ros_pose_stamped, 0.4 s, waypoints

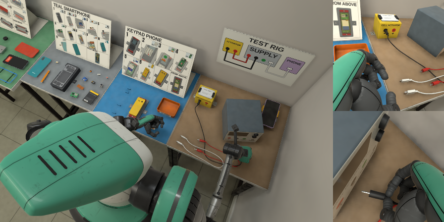R 395 -389 836, 17 24 -96, 31 -93 -18, 0, tips 17 37 107, 20 52 108, 6 44 66, -10 41 59, -21 41 53. L 327 -4 914, -10 -73 -67, -99 11 4, 13, tips 17 -27 106, 18 -67 108, 6 -43 75, -10 -40 66, -22 -39 60. Base. Camera -40 -230 1988, 40 20 -89, 38 -92 -4
right_pose: {position: {x: 0.3951, y: -0.3893, z: 0.8363}, orientation: {x: -0.978, y: -0.148, z: -0.102, w: 0.107}}
right_gripper: {position: 0.0000}
right_thumb: {thumb_x: 0.0174, thumb_y: 0.0368, thumb_z: 0.1068}
right_index: {index_x: 0.0197, index_y: 0.0525, index_z: 0.1080}
right_middle: {middle_x: 0.0064, middle_y: 0.0440, middle_z: 0.0660}
right_ring: {ring_x: -0.0099, ring_y: 0.0414, ring_z: 0.0589}
right_little: {little_x: -0.0213, little_y: 0.0405, little_z: 0.0530}
left_pose: {position: {x: 0.3266, y: -0.0037, z: 0.9141}, orientation: {x: 0.617, y: -0.675, z: 0.258, w: 0.313}}
left_gripper: {position: 0.0125}
left_thumb: {thumb_x: 0.0174, thumb_y: -0.0274, thumb_z: 0.1065}
left_index: {index_x: 0.0176, index_y: -0.0666, index_z: 0.1078}
left_middle: {middle_x: 0.0058, middle_y: -0.0432, middle_z: 0.0745}
left_ring: {ring_x: -0.0102, ring_y: -0.0401, ring_z: 0.0659}
left_little: {little_x: -0.0217, little_y: -0.0387, little_z: 0.0597}
base: {forward: 0.0000, left: 0.0000, turn_left: 0.000}

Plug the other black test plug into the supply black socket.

right_pose: {position: {x: 0.3951, y: -0.3894, z: 0.8362}, orientation: {x: -0.978, y: -0.148, z: -0.102, w: 0.107}}
right_thumb: {thumb_x: 0.0182, thumb_y: 0.0401, thumb_z: 0.1054}
right_index: {index_x: 0.0201, index_y: 0.0495, index_z: 0.1066}
right_middle: {middle_x: 0.0064, middle_y: 0.0448, middle_z: 0.0655}
right_ring: {ring_x: -0.0100, ring_y: 0.0414, ring_z: 0.0591}
right_little: {little_x: -0.0209, little_y: 0.0406, little_z: 0.0530}
left_pose: {position: {x: 0.3155, y: -0.0476, z: 0.9185}, orientation: {x: 0.521, y: -0.751, z: 0.217, w: 0.341}}
left_gripper: {position: 0.0130}
left_thumb: {thumb_x: 0.0174, thumb_y: -0.0273, thumb_z: 0.1065}
left_index: {index_x: 0.0176, index_y: -0.0662, index_z: 0.1076}
left_middle: {middle_x: 0.0057, middle_y: -0.0434, middle_z: 0.0748}
left_ring: {ring_x: -0.0103, ring_y: -0.0401, ring_z: 0.0654}
left_little: {little_x: -0.0214, little_y: -0.0387, little_z: 0.0597}
